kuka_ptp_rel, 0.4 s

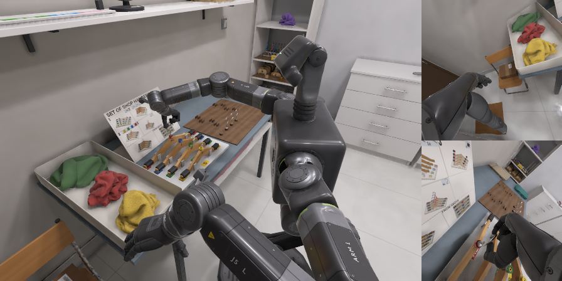R joints 100 29 -107 59 74 -106 133, 588 -345 173, 1 0 -100, -26 -96 0, 9, tips 17 30 106, 17 65 108, 6 44 74, -10 40 66, -22 39 60. L joints 66 101 -42 131 86 -70 36, 356 382 293, 0 0 -100, -100 0 0, 96, tips 15 12 123, 21 -106 124, 4 -106 125, -13 -107 122, -28 -104 102. Torso joints 254. Base. Camera 186 653 806, 15 -81 -57, -98 -18 0

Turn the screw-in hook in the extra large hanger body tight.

R: PTP_REL {A1 2.51, A2 3.71, A3 -1.43, A4 8.52, A5 -2.53, A6 3.48, A7 -6.08}
R: GRIP(10.0)
R: SET_thumb({thumb_x 0.3, thumb_y -0.9, thumb_z 0.0})
L: PTP_REL {A1 0.10, A2 0.06, A3 0.13, A4 0.12, A5 0.10, A6 -0.12, A7 0.06}
